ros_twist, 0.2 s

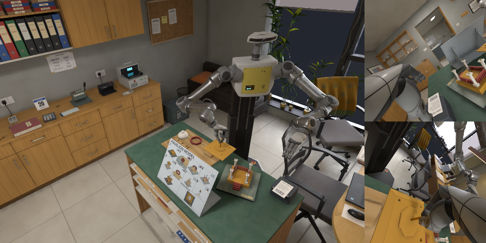R 494 -338 206, 29 3 -96, -24 97 -4, 0, tips 17 41 134, 18 58 135, 7 47 72, -11 42 66. L 697 29 231, 28 -31 -91, -62 67 -42, 104, tips 9 10 133, 25 -112 135, 6 -113 135, -11 -113 131. Base. Camera 1665 -641 1183, -83 3 -56, 7 100 -5

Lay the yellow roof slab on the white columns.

right_twist: {linear: {x: 0.183, y: 0.111, z: 0.051}, angular: {x: -0.08, y: -0.05, z: 0.26}}
right_gripper: {position: 0.000}
right_thumb: {thumb_x: 0.000, thumb_y: 0.000, thumb_z: 0.000}
right_index: {index_x: 0.000, index_y: 0.000, index_z: 0.000}
right_middle: {middle_x: 0.000, middle_y: 0.000, middle_z: 0.000}
right_ring: {ring_x: 0.000, ring_y: 0.000, ring_z: 0.000}
left_twist: {linear: {x: 0.000, y: 0.000, z: 0.000}, angular: {x: 0.00, y: 0.00, z: 0.00}}
left_gripper: {position: 0.104}
left_thumb: {thumb_x: 0.000, thumb_y: 0.000, thumb_z: 0.000}
left_index: {index_x: 0.000, index_y: 0.000, index_z: 0.000}
left_middle: {middle_x: 0.000, middle_y: 0.000, middle_z: 0.000}
left_ring: {ring_x: 0.000, ring_y: 0.000, ring_z: 0.000}
cmd_vel: {linear: {x: 0.000, y: 0.000}, angular: {z: 0.00}}
